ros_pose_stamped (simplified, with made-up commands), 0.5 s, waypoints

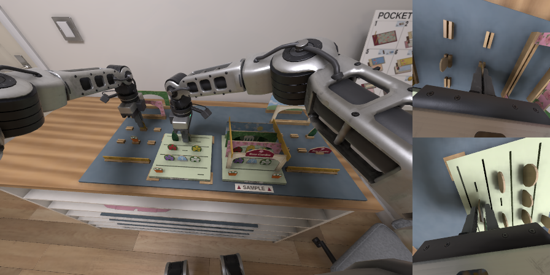R 506 33 910, 0 0 -100, -99 17 0, 18. L 612 232 907, 0 0 -100, 99 -16 0, 2. Base. Head -6 46. Camera 120 -8 1300, 69 -7 -72, -10 -100 0
right_pose: {position: {x: 0.5064, y: 0.0333, z: 0.9095}, orientation: {x: -0.646, y: 0.763, z: 0.000, w: 0.001}}
right_gripper: {position: 0.0181}
left_pose: {position: {x: 0.6117, y: 0.2318, z: 0.9068}, orientation: {x: 0.763, y: 0.647, z: 0.000, w: 0.000}}
left_gripper: {position: 0.0021}
base: {forward: 0.0000, left: 0.0000, turn_left: 0.000}
head: {pan: -0.098, tilt: 0.801}

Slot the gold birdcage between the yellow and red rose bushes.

right_pose: {position: {x: 0.5063, y: 0.0193, z: 0.9554}, orientation: {x: -0.646, y: 0.763, z: 0.000, w: 0.002}}
left_pose: {position: {x: 0.6111, y: 0.2314, z: 0.9201}, orientation: {x: 0.763, y: 0.646, z: 0.001, w: 0.001}}
left_gripper: {position: 0.0001}
